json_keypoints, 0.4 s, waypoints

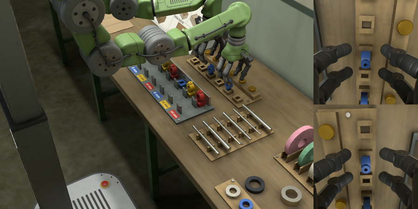R 600 -211 91, -1 0 -100, -100 0 1, 36, tips 18 -26 147, 18 26 147, -18 26 146, -18 -27 147. L 599 -58 92, 0 0 -100, 100 1 0, 37, tips 18 26 147, 18 -26 147, -18 -26 147, -18 26 146. Base. Camera -182 -1154 1001, 34 68 -65, 88 -48 -4
{"right": {"points": [600.2, -211.4, 211.5, 627.4, -211.3, 91.3, 571.6, -211.6, 91.6], "thumb": [18.4, -26.1, 146.7], "index": [18.4, 25.8, 146.7], "middle": [-18.4, 25.9, 146.2], "ring": [-18.4, -26.5, 147.1]}, "left": {"points": [599.7, -57.5, 212.4, 627.7, -57.4, 92.3, 571.1, -57.8, 92.5], "thumb": [18.4, 26.4, 147.0], "index": [18.4, -26.3, 146.7], "middle": [-18.4, -25.9, 146.7], "ring": [-18.4, 26.3, 146.4]}, "base": [0.0, 0.0, 0.000]}

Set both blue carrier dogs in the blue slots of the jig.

{"right": {"points": [600.8, -211.4, 196.2, 622.8, -211.4, 76.0, 577.2, -211.2, 76.3], "thumb": [18.4, -21.1, 146.7], "index": [18.4, 20.8, 146.7], "middle": [-18.4, 21.9, 146.2], "ring": [-18.4, -20.5, 146.1]}, "left": {"points": [600.7, -57.9, 196.5, 622.9, -57.8, 76.4, 577.5, -57.7, 76.6], "thumb": [18.4, 20.4, 147.0], "index": [18.4, -21.3, 146.7], "middle": [-18.4, -20.9, 146.7], "ring": [-18.4, 22.3, 146.4]}, "base": [0.2, 0.1, 0.000]}
